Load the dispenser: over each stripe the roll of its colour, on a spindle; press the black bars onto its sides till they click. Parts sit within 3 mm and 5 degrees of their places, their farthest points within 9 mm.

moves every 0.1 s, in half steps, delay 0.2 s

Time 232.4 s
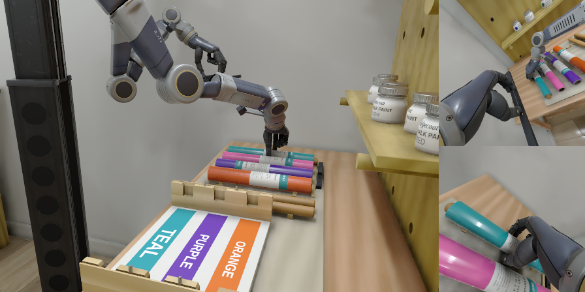C517 R545594517501600503529497596050t515514625i524579625m506579625r490540566l478539560e475529450 L493530547517598496404518523042t515481624i524425626m507425625r490457555l478458550e415543537

Rt500505500i500496500m500495500 Li499509499
Rt500500499i500496500m501500500
Rt500505499i500499500m500498499 Lm499509497
Rt501513497i499496499m500495498r500501498l501501498
Rt501521496i499492499m499491498r500500497
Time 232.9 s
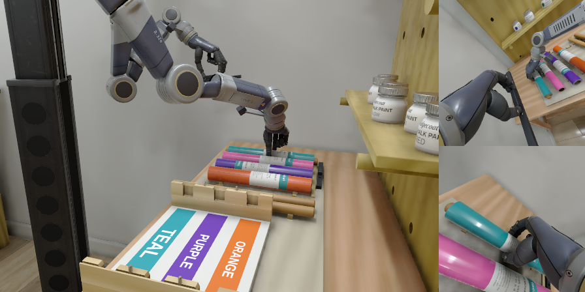C517 R545594517501600503529497596041t515518624i524573625m507574625r490540566l478539560e475529450 L493530547517598496404518523042t515481624i524424626m507425625r490457555l478458550e415543537

R498494499i499491498m500491497r500500497l501501497
R498480499t501520496i499490498m500489497r500500497
R498460499i499489498r500500497l500500498
R498430499i499490498r500500497l500500498
R495404496500502500500r500500497l500500498
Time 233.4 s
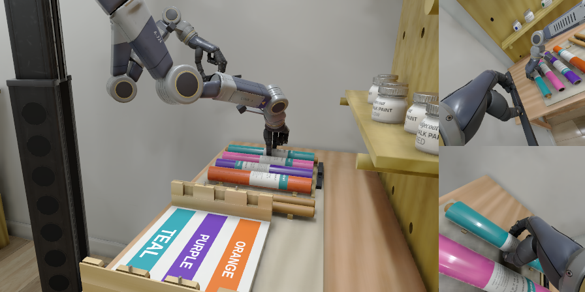C517 R545592517501600503529497596038t515521624i523573625m507573625r490540562l479540556e475529449 L493530547517598496404518523042t515481624i524425626m506425625r490457555l478458550e415543537

R487402478499508502500
R474420456499514504500r500501497l500501498
R462448434499522504500
R452472415499530504500
R446490407498532506500t502520495r500501499l500501498
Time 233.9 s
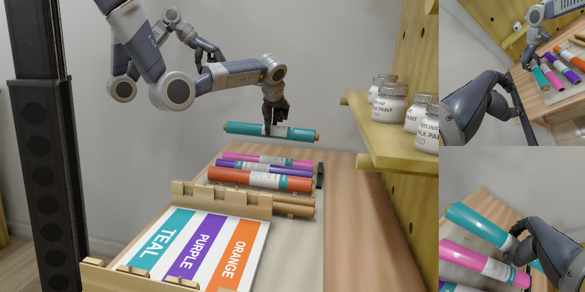C517 R541570511500600503537497593038t515520624i523573625m507573625r490541558l478540553e471532444 L493530547517598496404518523042t515481624i524425626m506425625r490457555l478458550e415543537

R446496407498532506500
R447498409496532505500
R449500407495534506500r499501499
R447500406496534507500
R447500406498532506500
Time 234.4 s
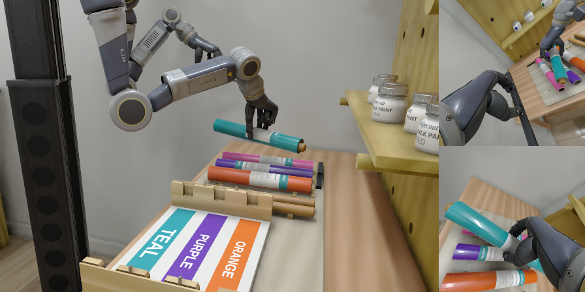C517 R526568485496600501564501577038t515521624i523573625m507573625r490542557l478542551e449541436 L493530547517598496404518523042t515481624i524425626m506425625r490457555l478458550e415543537

R447500406496532505500
R446500407496532505500
R446500407498532506500
R447500406496532507500
R447498406496532507500
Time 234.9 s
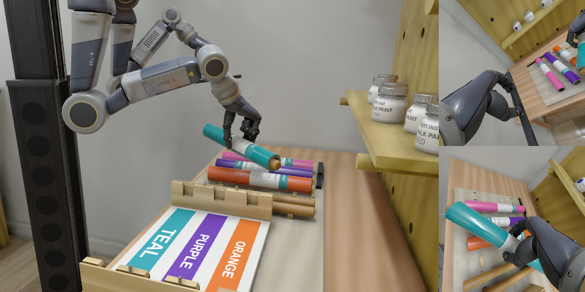C517 R511568459492600501585507553038t515521624i523573625m507573625r489542556l478542551e425543435 L493530547517598496404518523042t515481624i524425626m506425625r490457555l478458550e415543537

R449498407496532505500
R447500409496532505500
R446500407498532506500
R447498406498532506500
R449498407495532506500
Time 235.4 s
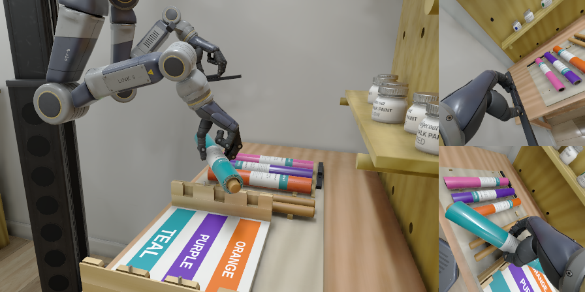C517 R496568433487599502596512523037t515521624i523573625m507573625r489542556l478542551e409539440 L493530547517598496404518523042t515481624i524425626m506425625r490457555l478458550e415543537

R447498409495532506500
R446498407498532506500
R446498407498532506500e523504523
R447500409496532505500e531508516
R452506418496528505500
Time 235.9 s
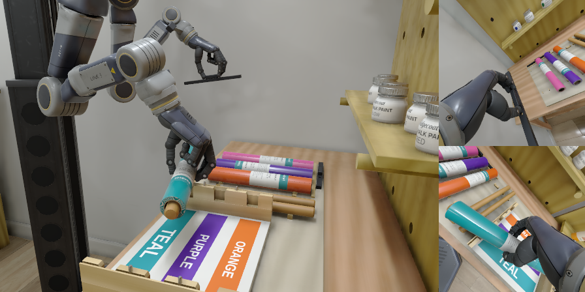C517 R482568407483598504598518492037t515521624i523573625m507573625r489542556l478542551e406537448 L493530547517598496404518523042t515481624i524425626m506425625r490457555l478458550e415543537

R461512432496524505500
R476520458497516503500
R489526482
R495518496
R497504500500500500500
